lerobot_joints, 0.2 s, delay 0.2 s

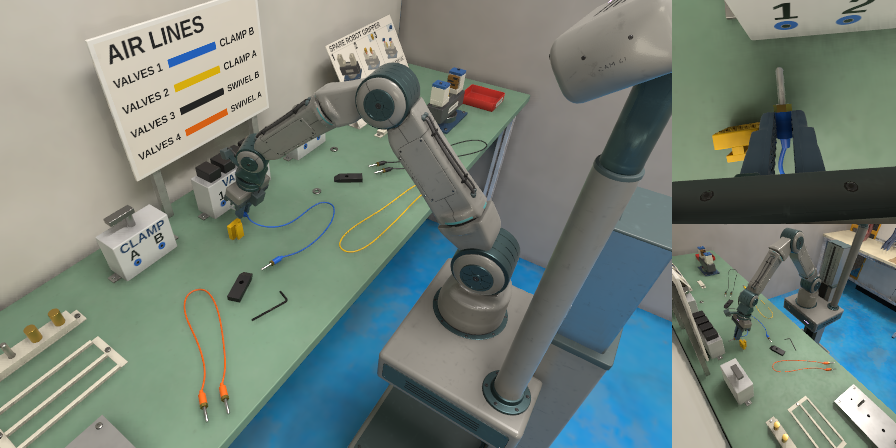R joints -4 34 8 96 -16 31 22, 669 93 53, 36 0 -93, 0 -100 0, 13. Torso joints 455. Base. Camera -60 691 810, 43 -61 -66, -82 -58 0
{"j1.pos": -4.4, "j2.pos": 33.5, "j3.pos": 7.7, "j4.pos": 95.7, "j5.pos": -16.0, "j6.pos": 31.0, "j7.pos": 22.3, "grip.pos": 11, "t1.pos": 455.2, "forward.pos": 0.0, "left.pos": 0.0, "turn_left.pos": 0.0}

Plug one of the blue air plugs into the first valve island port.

{"j1.pos": -4.4, "j2.pos": 33.5, "j3.pos": 7.7, "j4.pos": 95.7, "j5.pos": -16.0, "j6.pos": 31.0, "j7.pos": 22.3, "grip.pos": 0, "t1.pos": 455.2, "forward.pos": 0.0, "left.pos": 0.0, "turn_left.pos": 0.0}
